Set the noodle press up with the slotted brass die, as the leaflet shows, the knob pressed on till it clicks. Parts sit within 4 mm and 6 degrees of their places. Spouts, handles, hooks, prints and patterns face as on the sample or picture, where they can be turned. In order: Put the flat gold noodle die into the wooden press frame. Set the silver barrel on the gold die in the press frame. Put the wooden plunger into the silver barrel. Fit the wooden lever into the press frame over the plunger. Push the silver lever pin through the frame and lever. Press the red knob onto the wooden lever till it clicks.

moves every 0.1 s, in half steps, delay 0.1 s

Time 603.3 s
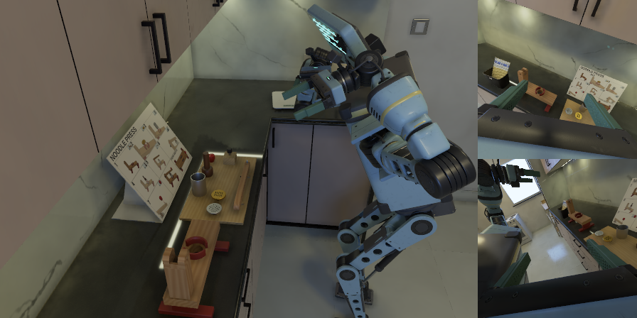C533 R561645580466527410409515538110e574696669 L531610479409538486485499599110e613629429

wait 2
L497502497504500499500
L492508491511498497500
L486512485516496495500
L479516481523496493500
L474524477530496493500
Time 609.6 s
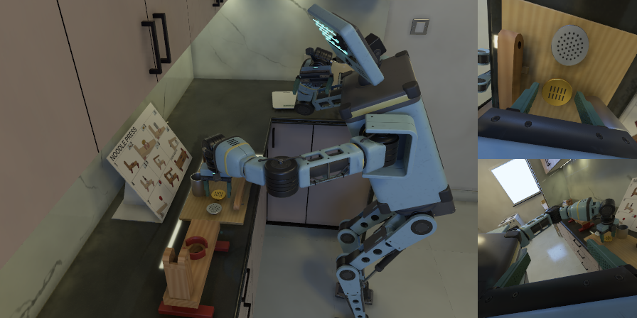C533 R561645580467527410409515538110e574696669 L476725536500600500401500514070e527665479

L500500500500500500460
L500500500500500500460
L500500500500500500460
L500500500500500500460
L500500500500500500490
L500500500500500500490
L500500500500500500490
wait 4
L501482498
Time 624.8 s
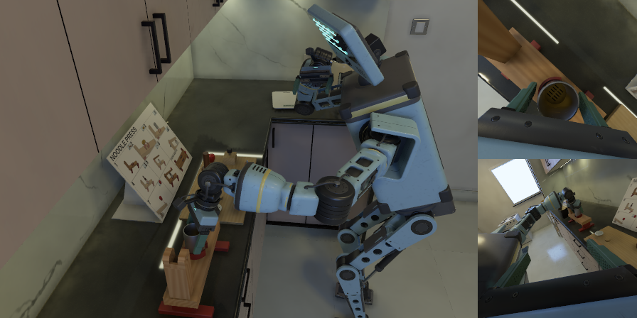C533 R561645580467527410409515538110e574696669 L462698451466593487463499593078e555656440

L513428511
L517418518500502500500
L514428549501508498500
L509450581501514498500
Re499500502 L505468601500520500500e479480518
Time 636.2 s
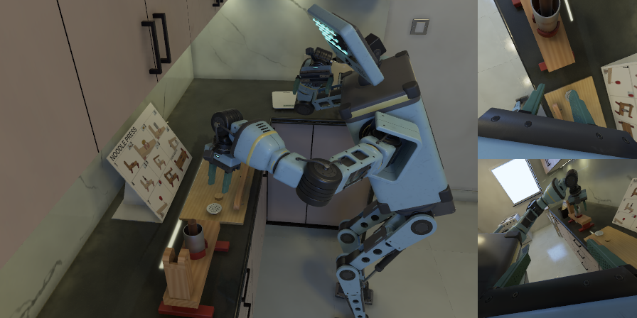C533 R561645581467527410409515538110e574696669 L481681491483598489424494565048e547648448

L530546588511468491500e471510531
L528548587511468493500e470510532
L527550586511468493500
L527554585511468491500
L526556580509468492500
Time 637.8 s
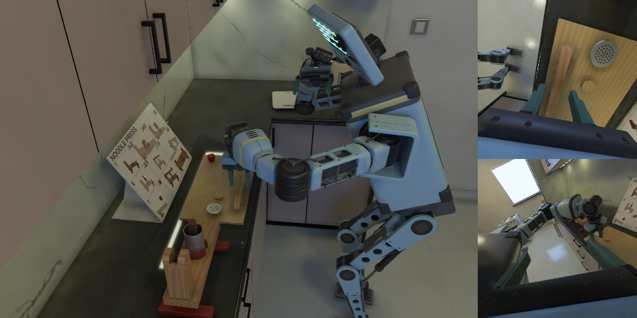C533 R561645580467527410409515538110e574696669 L496714534500600501401500515044e533660466

L499552496
L502546501
L500532500
L500514500
L500504500
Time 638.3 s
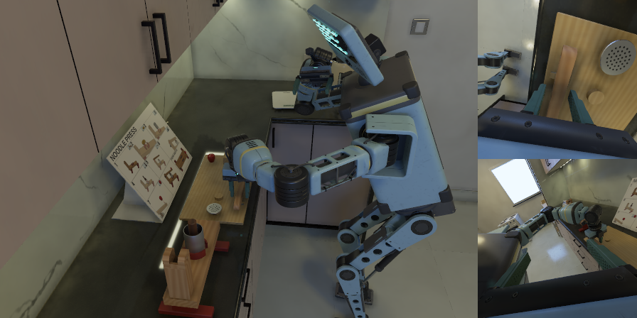C533 R561645580467527410409515538110e574696669 L496725533500600500401500515044e533664466

hold
hold
L500500500500500500460
L500500500500500500460
L500500500500500500463
hold
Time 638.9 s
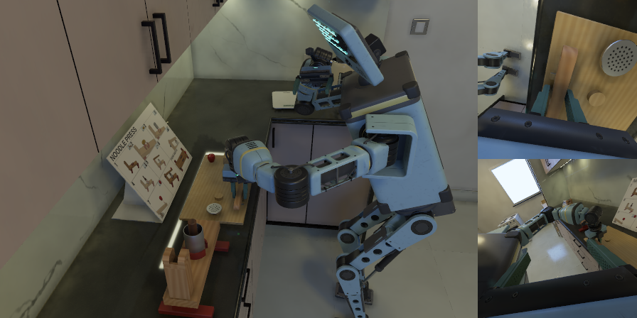C533 R561645580467527410409515538110e574696669 L496725533500600500401500515020e533664466

hold
hold
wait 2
L500482500
L500464500e501478498
L498442493
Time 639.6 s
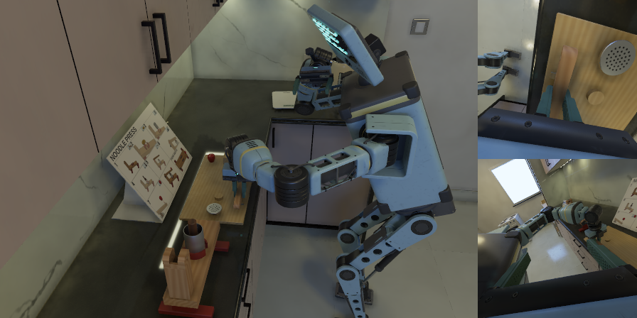C533 R561645580467527410409515538110e574696669 L496721533500600500401500515019e533662466

L495426482501500503500
L493416462501498504500
L491416443501498504500
L490420427501498504500
L489430418501498504500
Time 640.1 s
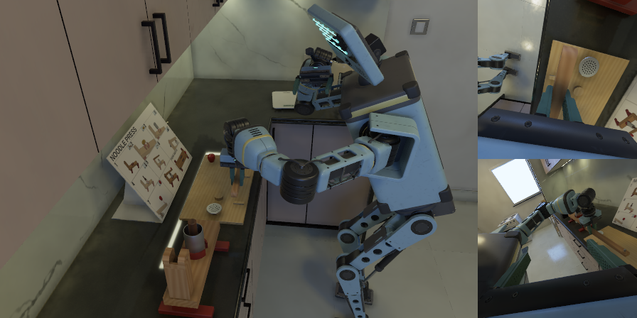C533 R561645581467527410409515538110e574696669 L494702523496600500401496514019e537656460

L488436414500500506500e540476454
L487440410502500507500
L488446408502498507500
L487450405500498506500
L485452403500498506500
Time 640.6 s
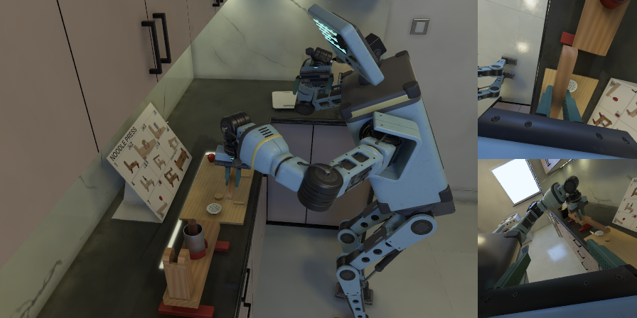C533 R561645580467527410409515538110e574696669 L490684496490599501401490513019e550651445

L485456403500498506500
L487460403500498506500
L487460399500498506500
L487464399500498506500
L487466399
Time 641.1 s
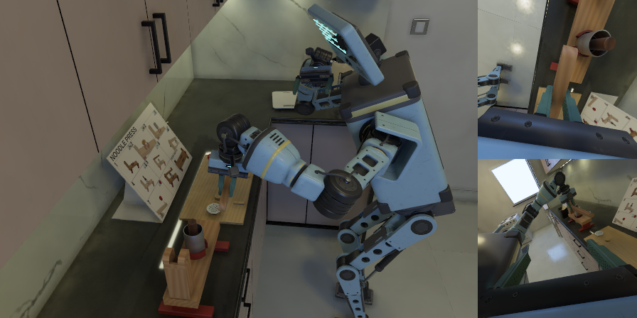C533 R561645580467527410409515538110e574696669 L487674472485599502402485512019e557651439

L487468397500498506500e520490490
L487470399499498508500
L487474397
L488480401499500504500
L489486423499500504500
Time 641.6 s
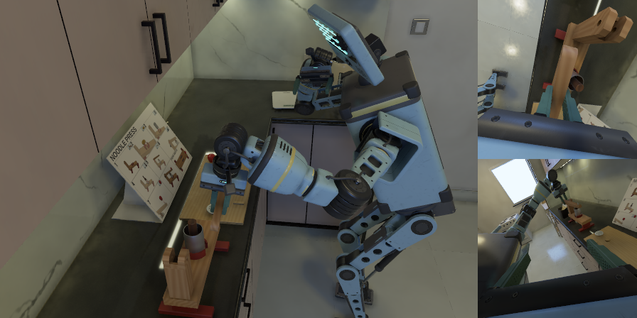C533 R561645580466527410409515538110e574696669 L483666444480598503403480511019e561650437

L492492447
L496496473499498502500
hold
L500500500
hold
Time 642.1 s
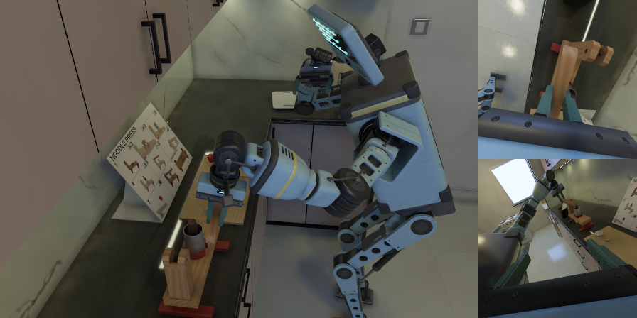C533 R561645580467527410409515538110e574696669 L481665434478598502403478510019e561649437

hold
B506505498
B515513494
B522521491
B526524490
B525523490
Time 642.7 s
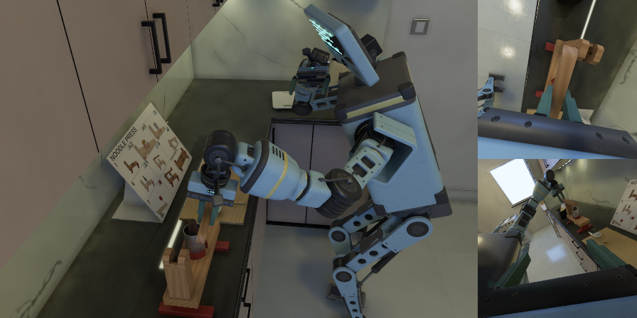C533 R556645579465527410409515540110e569696667 L473664433478597502403478512019e552649435

B518517493
B508507497
hold
hold
hold
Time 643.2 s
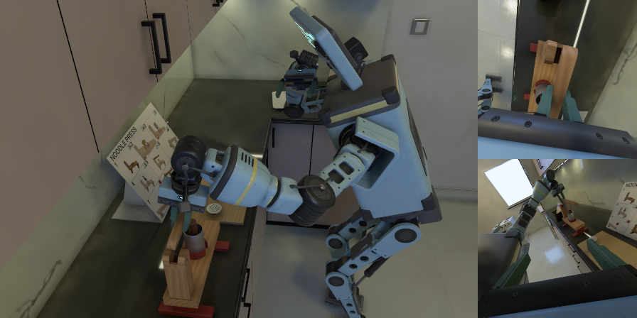C533 R546645575463527411410515542110e562696663 L461665431478598503403478514019e540649432

hold
hold
hold
hold
L500506500
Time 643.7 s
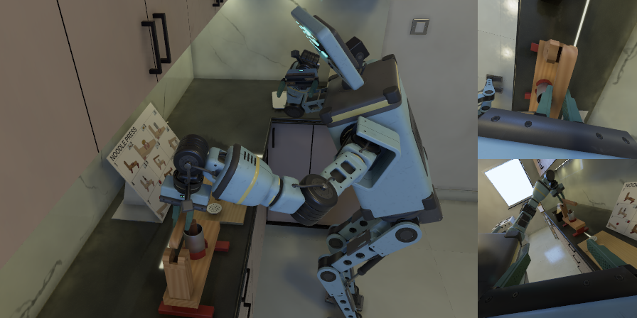C533 R546645575463527411410515542110e562696663 L461665431478598503403478514019e540649432

L500516500
L500518500500502500500
L502516501
L501514503
L499512502
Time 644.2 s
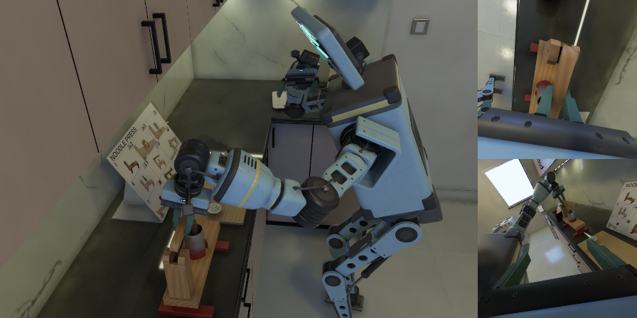C533 R546645575463527411410515542110e562696663 L461668431478598503404478515019e541650431

L502506501
L504502499501500498500
L504504499499500489500
L502508501498500480500
L500514500497498478500
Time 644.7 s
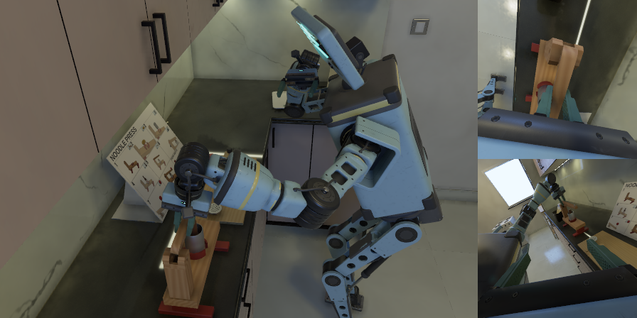C533 R546645575463527411410515542110e562696663 L461671432483598503403483516019e539650433

L500516500496498480500
L501516498497500484500
L501518498500500487500
L500520500
L500518500
